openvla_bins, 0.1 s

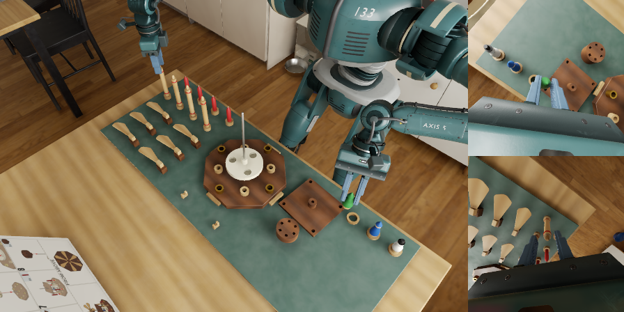R -238 -287 1096, 5 61 79, 2 -79 61, 34. L 280 99 834, -14 90 42, -92 -27 27, 19. Base. Camera 833, -5 -61 -79

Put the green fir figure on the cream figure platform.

128 128 128 128 128 128 80 115 115 128 126 123 121 2 128 128 128
